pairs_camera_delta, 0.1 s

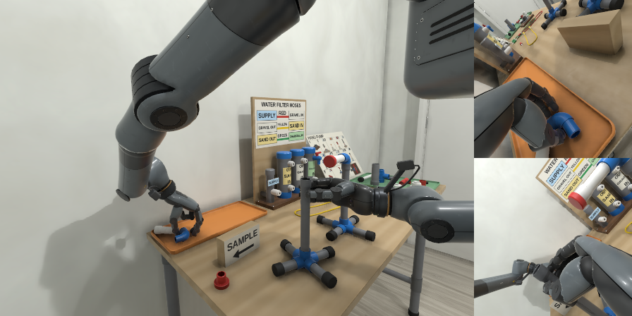R 165 78 519, -99 7 -15, -16 -15 97, 14, tips 17 31 123, 25 61 124, 6 61 124, -14 61 121. L -159 228 693, -7 98 16, -90 1 -44, 32, tips 16 -22 123, 26 -72 125, 6 -70 125, -13 -40 67. Camera 351, -4 -99 -16

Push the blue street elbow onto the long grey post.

R: position x=+0 y=+3 z=+1 rotation rx=-0.4 ry=+0.1 rz=-0.3 grip=-14 thumb thumb_x=+7 thumb_y=+44 thumb_z=-25 index index_x=-2 index_y=-26 index_z=-12 middle middle_x=+0 middle_y=-14 middle_z=-6 ring ring_x=+1 ring_y=-7 ring_z=-2 | L: position x=-1 y=+2 z=+1 rotation rx=+0.0 ry=-0.1 rz=+0.3 grip=-1 thumb thumb_x=+0 thumb_y=+0 thumb_z=+0 index index_x=+0 index_y=+0 index_z=+1 middle middle_x=+0 middle_y=-1 middle_z=+0 ring ring_x=+0 ring_y=+0 ring_z=+0
